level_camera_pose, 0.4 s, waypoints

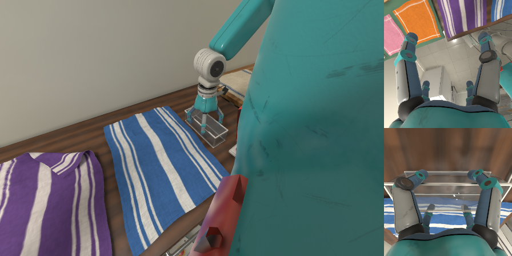R 49 341 370, 0 100 0, -15 0 -99, 93, tips 0 -54 123, 54 0 123, 0 52 123, -51 0 123. L -416 -82 -139, 0 100 0, 51 0 86, 126, tips 0 73 123, 73 0 123, 0 -73 123, -73 0 123. Base. Head -60 45. Camera 1228, 0 71 70, 100 0 0
R512585342500600500485500401093t500500500i500500500m500500500r500500500 L396479215500600500551500586126t500500500i500500500m500500500r500500500 B500500500 E500500

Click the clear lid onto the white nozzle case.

R512584343500600500485500401072t500516499i476500498m500476497r524500497
